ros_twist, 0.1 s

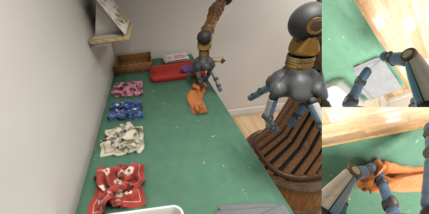R 564 -155 41, 3 2 -100, 82 57 4, 0, tips 0 -11 181, 127 0 172, 0 9 183, -121 0 175. L 502 556 239, 0 0 -100, -97 -24 0, 35, tips 0 27 179, 146 0 157, 0 -27 179, -146 0 158. Base. Camera 855 1029 644, -1 -85 -52, -99 7 -10

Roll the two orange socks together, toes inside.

right_twist: {linear: {x: 0.031, y: 0.020, z: 0.027}, angular: {x: -0.35, y: 0.47, z: 0.15}}
right_gripper: {position: 0.000}
right_thumb: {thumb_x: 0.000, thumb_y: 0.000, thumb_z: 0.000}
right_index: {index_x: -0.016, index_y: 0.000, index_z: 0.010}
right_middle: {middle_x: 0.000, middle_y: 0.000, middle_z: 0.000}
right_ring: {ring_x: 0.009, ring_y: 0.000, ring_z: 0.004}
left_twist: {linear: {x: -0.003, y: 0.000, z: 0.002}, angular: {x: 0.00, y: 0.00, z: 0.00}}
left_gripper: {position: 0.035}
left_thumb: {thumb_x: 0.000, thumb_y: 0.000, thumb_z: 0.000}
left_index: {index_x: 0.000, index_y: 0.000, index_z: 0.000}
left_middle: {middle_x: 0.000, middle_y: 0.000, middle_z: 0.000}
left_ring: {ring_x: 0.000, ring_y: 0.000, ring_z: 0.000}
cmd_vel: {linear: {x: 0.000, y: 0.000}, angular: {z: 0.00}}
